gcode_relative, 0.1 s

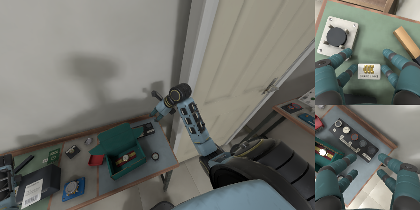R 482 -243 1050, 44 26 -86, 50 -87 0, 40, tips 19 -28 131, 19 28 131, -19 28 131, -19 -28 131. L 534 495 875, -4 49 -87, 100 8 -1, 57, tips 19 36 131, 19 -37 131, -19 -28 132, -19 37 131. Base. Camera 124 -42 1519, 62 -36 -70, -51 -86 0

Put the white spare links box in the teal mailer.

T1 G91 G1 X0.0 Y0.0 Z0.0 A0.0 B0.0 C0.0 S39.8
T2 G91 G1 X0.0 Y0.0 Z0.0 A0.0 B0.0 C0.0 S57.4
T2 M100 (middle) 0.0 -13.0 2.0
T2 M100 (ring) 0.0 1.0 2.0
